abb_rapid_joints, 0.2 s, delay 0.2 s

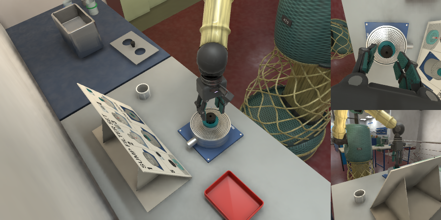R joints 134 -13 44 85 -27 -55 147, 689 261 153, 0 1 -100, 100 -1 0, 56. Torso joints 572. Camera 958 750 875, -14 -60 -79, -93 36 -11
MoveAbsJ [134.0,-13.2,43.7,84.6,-27.1,-55.4,146.9], vmax, fine, tool0;
g_MoveTo 56.3;
Set_torso [571.6];

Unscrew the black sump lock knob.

MoveAbsJ [132.1,-14.4,42.6,84.6,-27.8,-53.3,147.4], vmax, fine, tool0;
g_MoveTo 55.8;
